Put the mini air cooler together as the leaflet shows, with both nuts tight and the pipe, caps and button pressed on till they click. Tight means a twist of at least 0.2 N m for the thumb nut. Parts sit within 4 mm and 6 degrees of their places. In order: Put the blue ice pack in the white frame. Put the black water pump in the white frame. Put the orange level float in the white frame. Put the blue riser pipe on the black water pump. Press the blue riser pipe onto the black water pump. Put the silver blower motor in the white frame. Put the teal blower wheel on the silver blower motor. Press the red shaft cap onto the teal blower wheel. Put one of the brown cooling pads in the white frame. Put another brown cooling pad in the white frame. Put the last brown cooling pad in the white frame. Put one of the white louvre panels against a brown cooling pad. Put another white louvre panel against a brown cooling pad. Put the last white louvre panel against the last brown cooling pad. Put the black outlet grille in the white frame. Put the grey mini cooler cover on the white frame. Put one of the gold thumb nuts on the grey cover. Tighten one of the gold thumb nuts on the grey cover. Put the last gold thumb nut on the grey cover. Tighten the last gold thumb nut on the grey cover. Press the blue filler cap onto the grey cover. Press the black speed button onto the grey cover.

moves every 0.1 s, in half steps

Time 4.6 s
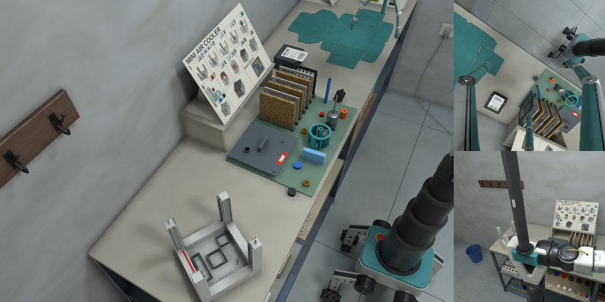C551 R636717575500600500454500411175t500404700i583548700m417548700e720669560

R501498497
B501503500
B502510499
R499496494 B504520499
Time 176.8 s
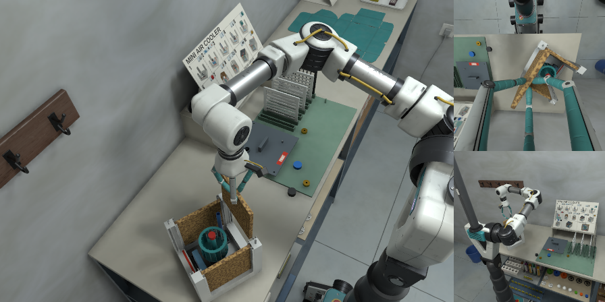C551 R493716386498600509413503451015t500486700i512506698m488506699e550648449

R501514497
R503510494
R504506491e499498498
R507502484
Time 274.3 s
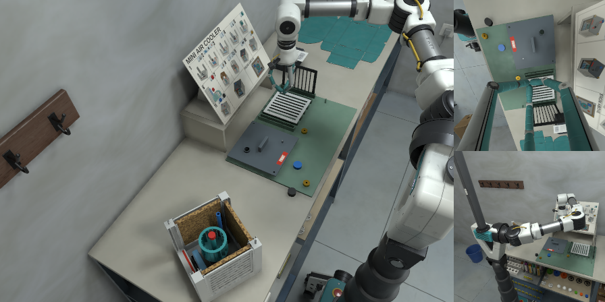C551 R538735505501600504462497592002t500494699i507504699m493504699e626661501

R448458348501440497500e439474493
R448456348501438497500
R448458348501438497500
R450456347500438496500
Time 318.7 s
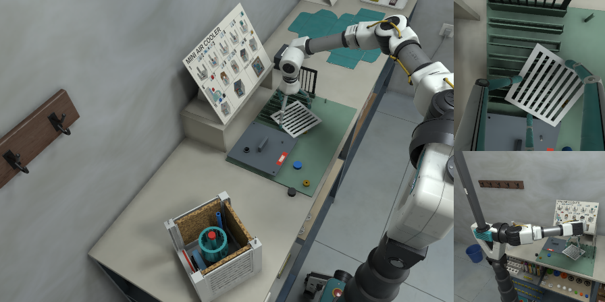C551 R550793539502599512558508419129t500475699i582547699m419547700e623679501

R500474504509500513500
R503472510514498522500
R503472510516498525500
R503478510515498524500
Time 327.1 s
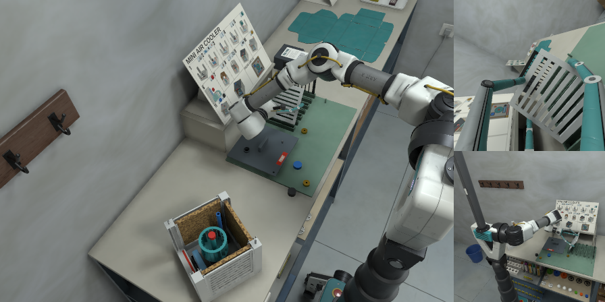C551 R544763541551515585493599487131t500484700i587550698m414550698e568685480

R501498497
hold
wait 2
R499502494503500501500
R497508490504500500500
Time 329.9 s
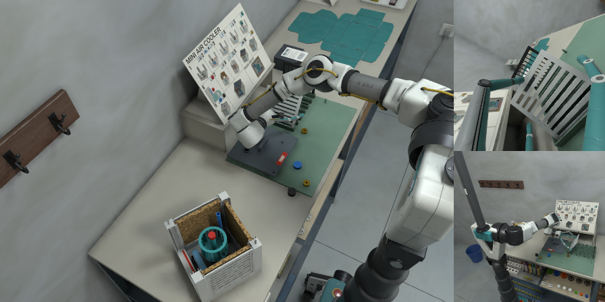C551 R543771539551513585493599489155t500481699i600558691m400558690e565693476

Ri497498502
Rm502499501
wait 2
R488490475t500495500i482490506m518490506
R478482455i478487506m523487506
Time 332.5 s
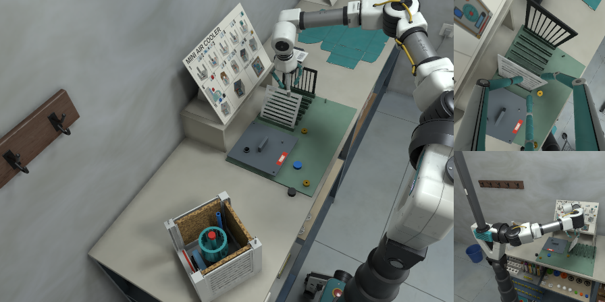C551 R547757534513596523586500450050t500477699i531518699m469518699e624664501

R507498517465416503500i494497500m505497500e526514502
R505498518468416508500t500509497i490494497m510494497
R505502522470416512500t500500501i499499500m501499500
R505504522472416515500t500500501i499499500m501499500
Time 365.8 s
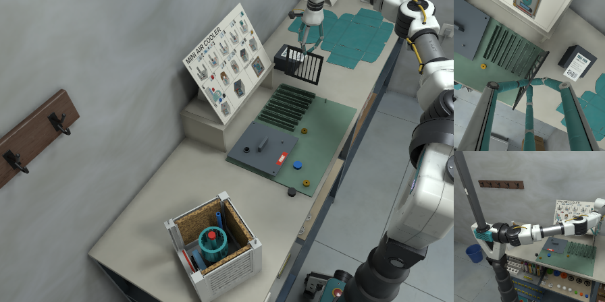C551 R569740570494600504551500586004t500492700i508505699m493505700e636666501

R498450419497504499500
R485456415497506499500
R470464412496506500500e514488497
R459468406497508499500
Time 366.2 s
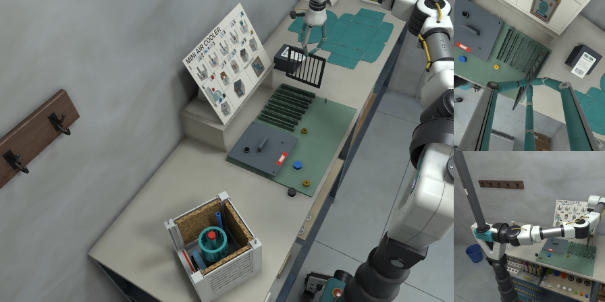C551 R567733556494600503554500584004t500492700i508505699m493505700e644665500

R449468396496508500500
R440466382496510500500
R435464374496512500500
R433464370496512500500
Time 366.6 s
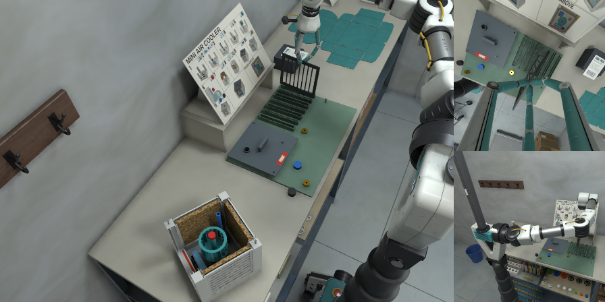C551 R559729541494600502558501582004t500492700i508505699m493505700e643663499

R432462368495512498500
R432464368495512498500e458478503
R432464368495512498500e451474502
R433464370496512500500e450472500
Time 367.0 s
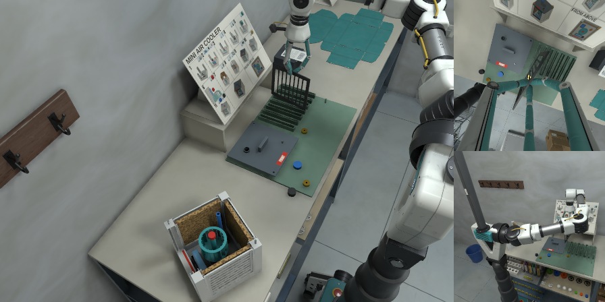C551 R546722516495600500564503576004t500492700i508505699m493505700e636659500

R435462369497512499500e444474499
R434462368497512499500e436472496
R432462368496512500500e430470493
R432464368496512500500
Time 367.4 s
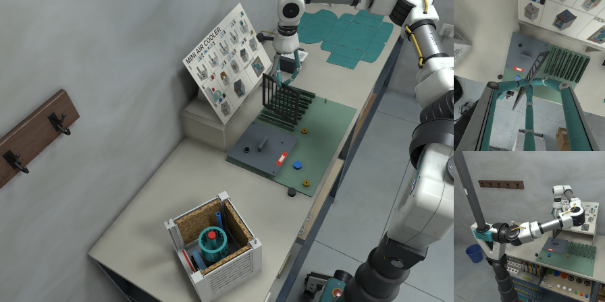C551 R534716494496600499570504572004t500492700i508505699m493505700e625653499

R433464370496512500500
R434464368496510500500
R432462368495510498500
R432464368496512497500e410462470
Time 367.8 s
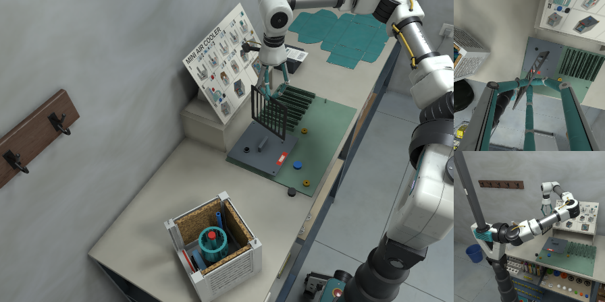C551 R522710471496600497574505567004t500492700i508505699m493505700e610648496

R433462370497512499500
R433464370497512499500
R435462369496512500500
R434464368496512500500
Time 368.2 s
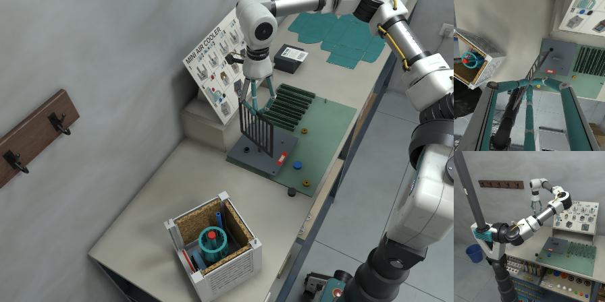C551 R510704449497600496579505561004t500492700i508505699m493505700e592641489

R433464370497512499500e410468440
R435464369497512499500e410468433
R436464375497512499500e415470428
R441466382496510500500e423478431
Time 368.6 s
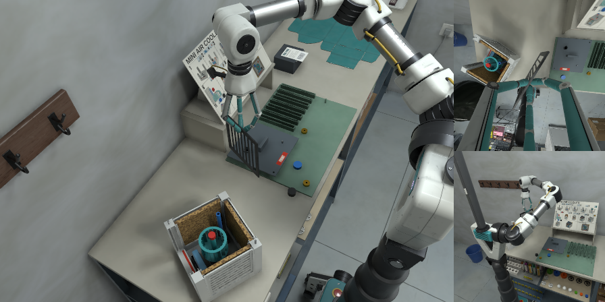C551 R498699428498600494583505555004t500492700i508505699m493505700e576635477

R447470397496510500500
R455476411498508501500
R465482428498506501500
R472488440498504501500
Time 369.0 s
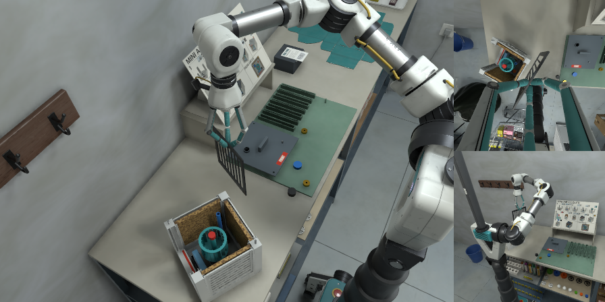C551 R490695413498600493586505551004t500492700i508505699m493505700e565632466

R478500453498504501500
R481514462
R490524474
R494526485
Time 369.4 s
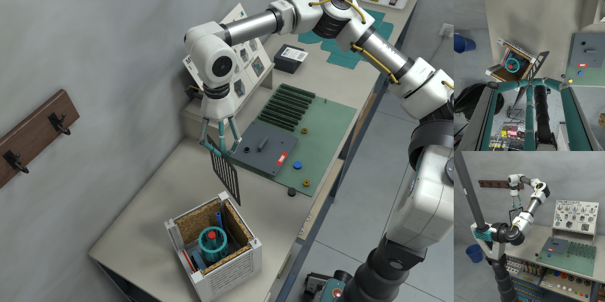C551 R486696405498600492587506549004t500492700i508505699m493505700e560633461

R501518493
hold
hold
R501498497500502500500
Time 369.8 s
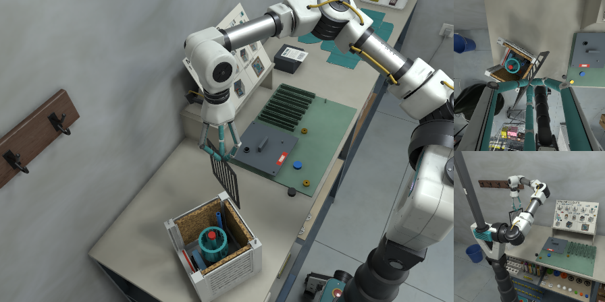C551 R486699404497600492587506549004t500492700i508505699m493505700e560634462

hold
hold
hold
B500509500
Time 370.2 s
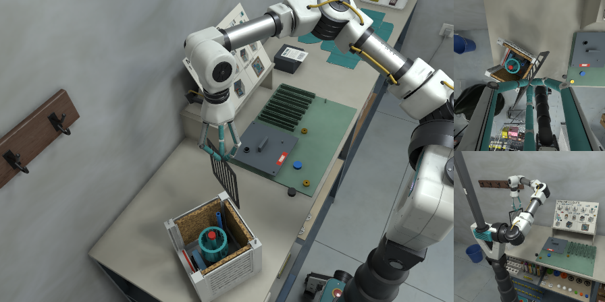C551 R486699404497600492587506548004t500492700i508505699m493505700e560634462

B501524500
B502539499
B502545499
B501541500
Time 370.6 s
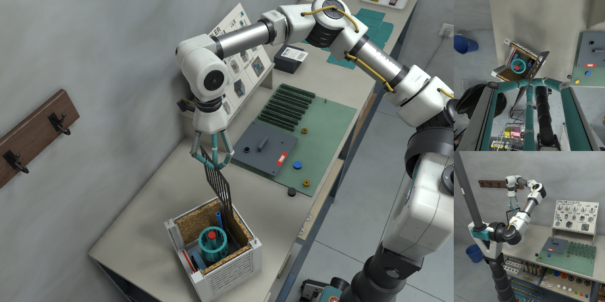C551 R481699397497600491588507548004t500492700i508505699m493505700e552634448

B500527501
R509496509
hold
hold
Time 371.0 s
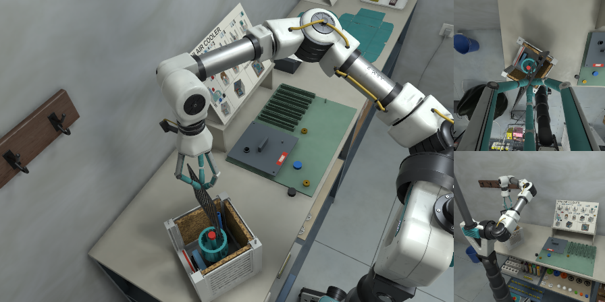C551 R474699384498600493587505548004t500492700i508505699m493505700e550634445

hold
hold
hold
hold
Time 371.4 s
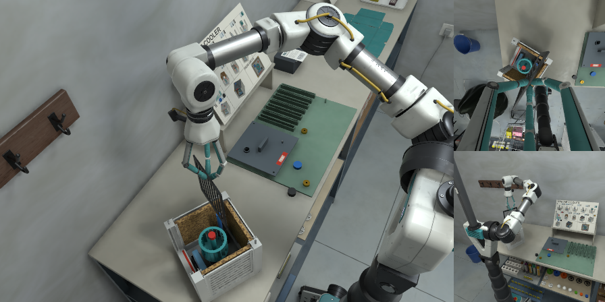C551 R477699389497600492587507548004t500492700i508505699m493505700e550634445

hold
hold
hold
hold
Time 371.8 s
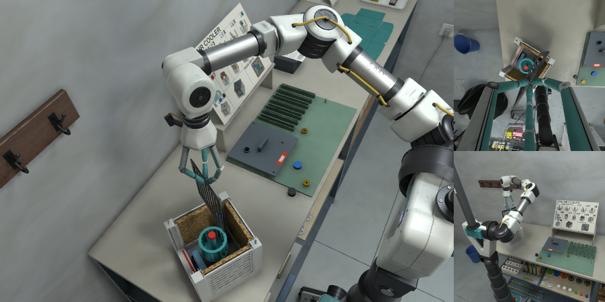C551 R475699387498600492587506548004t500492700i508505699m493505700e549634444

hold
R494500489 B500500500
R483502477
R465506462
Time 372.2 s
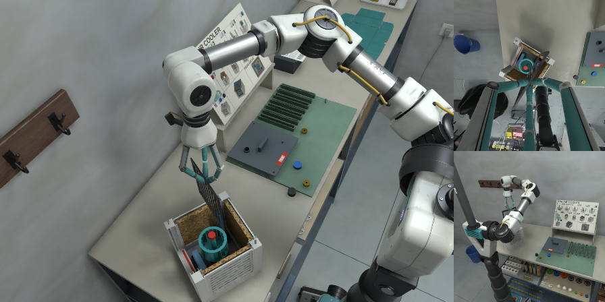C551 R475699387497600492587506548004t500492700i508505699m493505700e549634443

R452508451
R441512439
R433512432
R432512430
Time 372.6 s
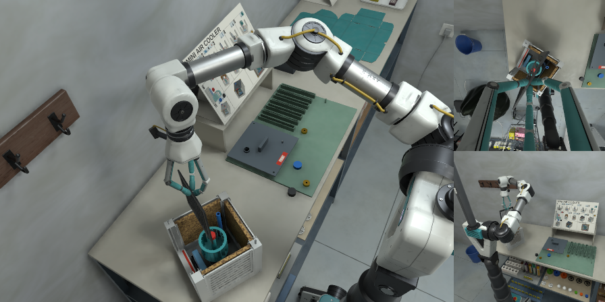C551 R467701379498600492587506548004t500492700i508505699m493505700e540636433

R436512435
R447512445
R457514455
R467522466
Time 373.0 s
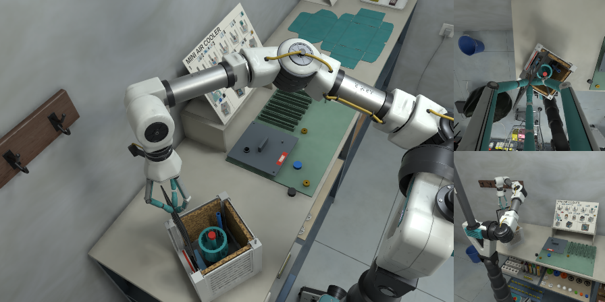C551 R455703368498600492587505548004t500492700i508505699m493505700e532640420

R476530472
R486532483
R494528489
R499518494
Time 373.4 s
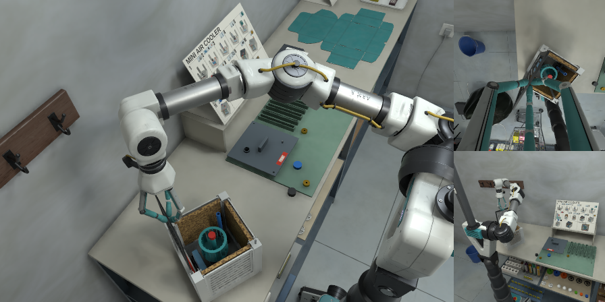C551 R451709365498600492587506548004t500492700i508505699m493505700e530643416

hold
hold
hold
hold
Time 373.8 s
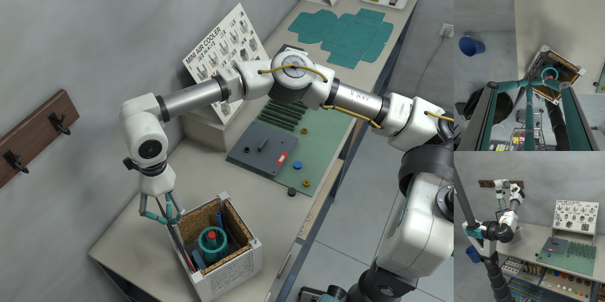C551 R451710364497600492587506548004t500492700i508505699m493505700e530644416

R502498499
hold
R502500499
R502500499
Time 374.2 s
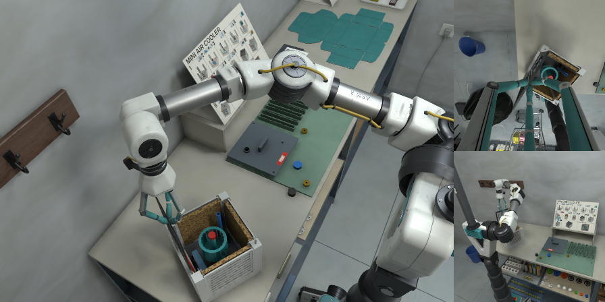C551 R451710365497600492587506548004t500492700i508505699m493505700e530644416

R502500499
hold
hold
hold
R501500497
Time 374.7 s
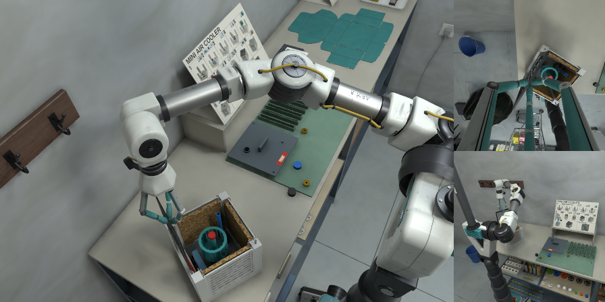C551 R451710365497600492587506548004t500492700i508505699m493505700e530644417

R501504497
R501508497
R502510495499498498500
R502510495
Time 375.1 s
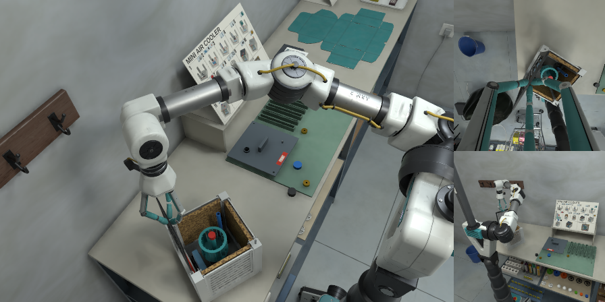C551 R451712365498600492587506548004t500492700i508505699m493505700e530645417

R502508495
R502506495
R503506496
hold
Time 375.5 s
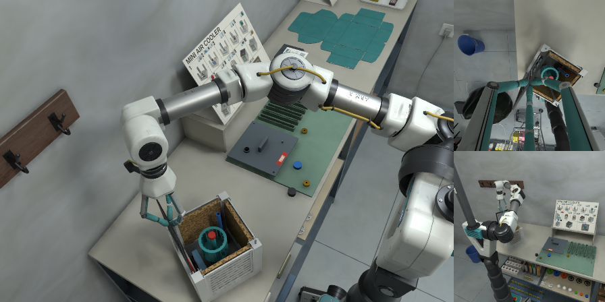C551 R451713365498600492587506549004t500492700i508505699m493505700e529646417

hold
hold
hold
hold
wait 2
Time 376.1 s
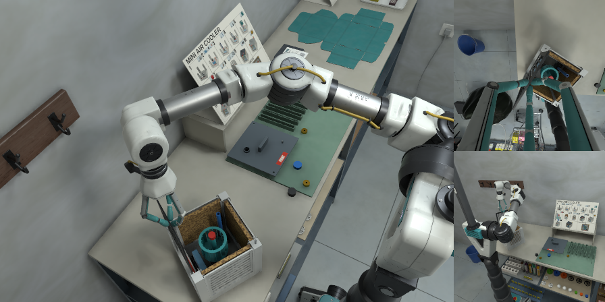C551 R451714365498600492587506549004t500492700i508505699m493505700e529646417

R502498495
hold
hold
R503502494
R502506492
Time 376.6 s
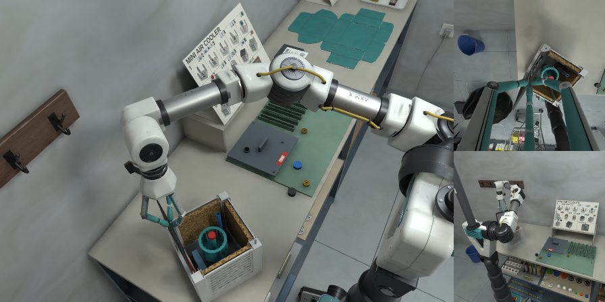C551 R451714364498600492587506549004t500492700i508505699m493505700e529646417

R502512492
R502514495
R500510500
R498506505
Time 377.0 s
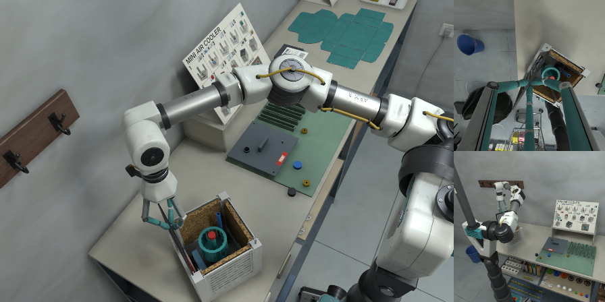C551 R451716364498600492587506549004t500492700i508505699m493505700e529647417

R496502509
R494500510
R493498508
hold
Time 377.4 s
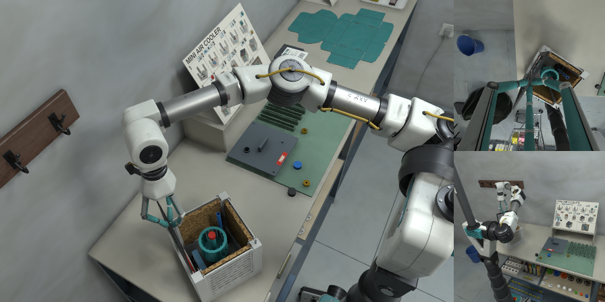C551 R450717366498600491587506549004t500492700i508505699m493505700e529648417

hold
hold
R503504494503502501500
R507508492505502502500
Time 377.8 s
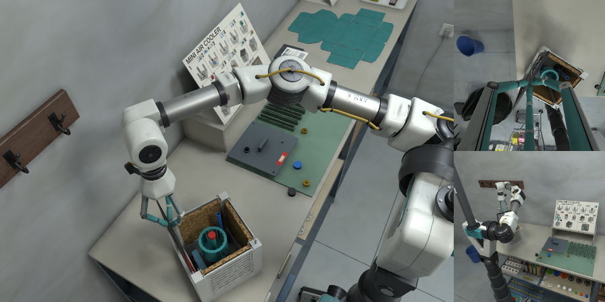C551 R450717366498600492587505548004t500492700i508505699m493505700e529648417

R510512485507502505500
R511510483507500505500
R508506486
R504504491
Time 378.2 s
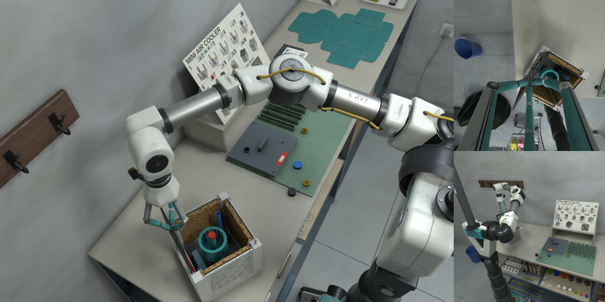C551 R451719364496600496587506548004t500492700i508505699m493505700e529647417

hold
R502500495
hold
hold
R502518495503500501500
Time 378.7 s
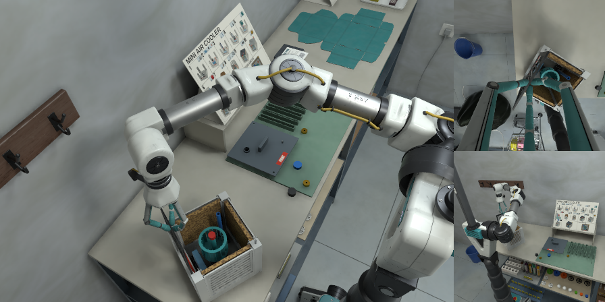C551 R451719364496600496587506548004t500492700i508505699m493505700e529647417

R503542494
R504568491503500501500
R502582492503500501500
R502598495e490542499
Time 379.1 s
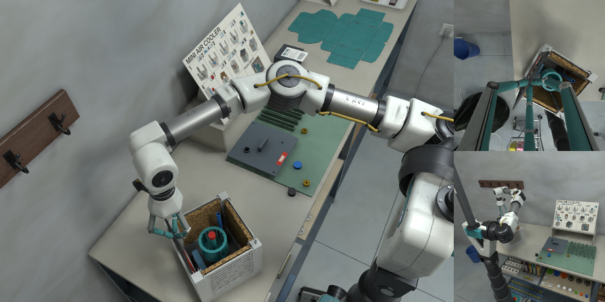C551 R451731364495600498587505549004t500492700i508505699m493505700e528651417

R502610495
R502614495501500502500
R503610496
R503590496
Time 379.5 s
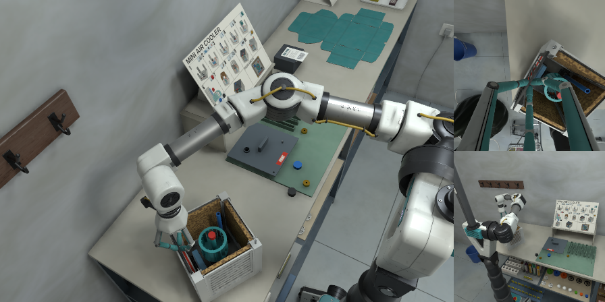C551 R451750363495600498587505549004t500492700i508505699m493505700e526659417

R503566496
R503536496
R501514497
hold
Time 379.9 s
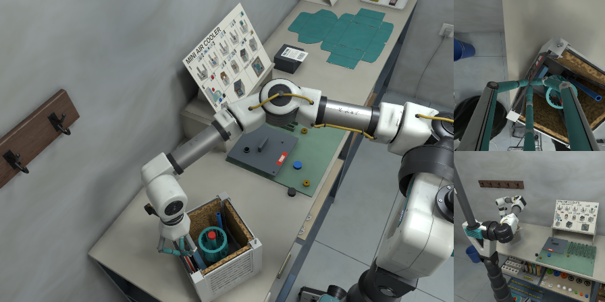C551 R451757363495600498587506549004t500492700i508505699m493505700e525664417

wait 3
Rt500501499i500500501m500500499
R501498497t500501500i500500501m500500501
Rt500499500i501500500m499500500
Rt500499500i502500499m498500500
Rt500498499i503501499m498501499
Rt500498500i503501500m497501500
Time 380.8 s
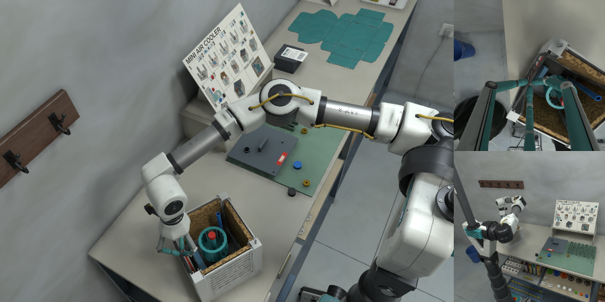C551 R451757363495600498587506549009t500490700i509506699m491506700e525664417

Rt500494500i506503500m495502500
Rt500495500i504502501
Rt500500499i499499500m500500499
R504482498t500497499i502501500m497502499
